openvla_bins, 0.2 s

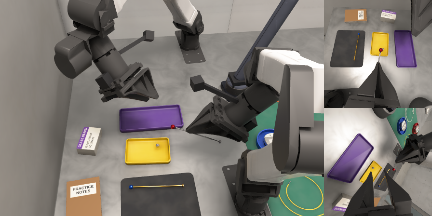R -28 -30 739, 52 78 34, 69 -15 -71, 32. L 66 47 703, -61 57 55, 5 -66 75, 2. Camera 635, 0 -69 -72

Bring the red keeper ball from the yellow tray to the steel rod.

140 126 123 118 121 113 109 133 123 130 121 129 156 0
